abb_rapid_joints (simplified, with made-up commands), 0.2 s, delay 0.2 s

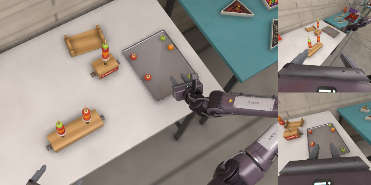R joints 27 114 -60 130 -13 -43 -52, 440 -504 955, 70 -43 -57, -53 -85 -1, 36. L joints 84 65 -57 113 -61 30 -95, 488 101 1174, 21 -81 -55, -95 -29 8, 110. Torso joints 702. Base. Camera 253 191 2405, 17 -35 -92, -78 -62 9
T_ROB_R: MoveAbsJ [27.4,114.2,-59.8,130.3,-12.8,-42.8,-52.3], v10, fine, tool0;
T_ROB_R: g_MoveTo 35.6;
T_ROB_L: MoveAbsJ [84.3,64.9,-56.8,112.6,-60.6,30.1,-95.1], v10, fine, tool0;
T_ROB_L: g_MoveTo 110.0;
Set_torso [701.9];
Set_base [0.0,0.0,0.0];

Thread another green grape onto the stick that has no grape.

T_ROB_R: MoveAbsJ [22.2,112.0,-66.9,122.9,-3.4,-45.7,-51.4], v300, fine, tool0;
Set_base [0.2,0.0,0.0];
